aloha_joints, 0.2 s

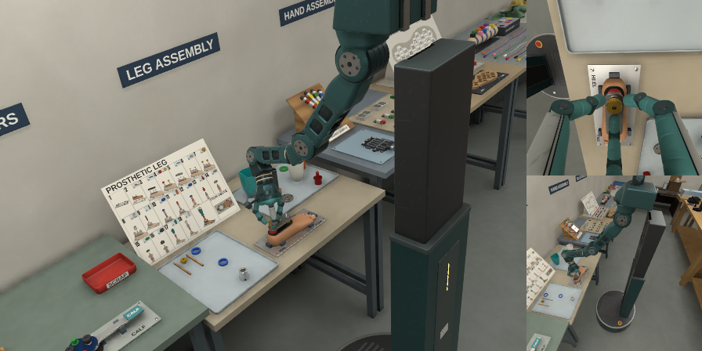R joints -2 29 44 22 -107 33, 455 51 105, 0 0 -100, 85 -52 0, 32, tips 0 -24 152, 21 12 152, -21 12 152. Torso joints 835. Base. Camera -624 991 1119, 66 -57 -50, -71 -70 -14
[-0.035, 0.502, 0.771, 0.377, -1.860, 0.584, 0.22, 0.000, -0.024, 0.152, 0.021, 0.012, 0.152, -0.021, 0.012, 0.152, 0.835, 0.000, 0.000, 0.000]

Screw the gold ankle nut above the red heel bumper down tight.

[-0.111, 0.574, 0.642, 0.104, -1.902, 0.155, 0.22, 0.000, -0.024, 0.152, 0.021, 0.012, 0.152, -0.021, 0.012, 0.152, 0.835, 0.000, 0.000, 0.000]
